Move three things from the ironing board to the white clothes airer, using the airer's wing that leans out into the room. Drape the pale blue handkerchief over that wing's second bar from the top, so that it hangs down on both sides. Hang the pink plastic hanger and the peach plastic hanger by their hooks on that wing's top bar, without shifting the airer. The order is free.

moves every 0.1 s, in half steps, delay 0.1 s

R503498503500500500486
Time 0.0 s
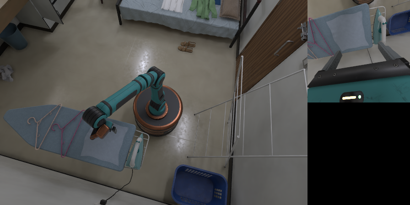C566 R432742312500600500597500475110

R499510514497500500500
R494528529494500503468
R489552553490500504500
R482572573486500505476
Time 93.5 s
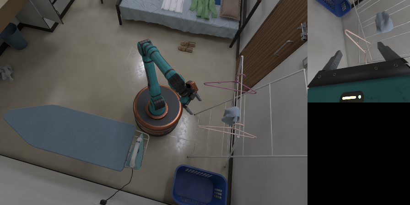C566 R574748352563564457556500583108

hold
hold
hold
hold
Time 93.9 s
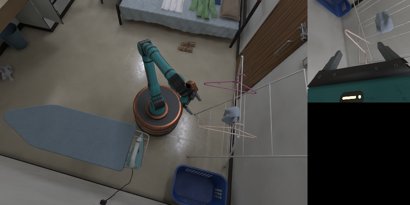C566 R574748352563564457556500583108

done
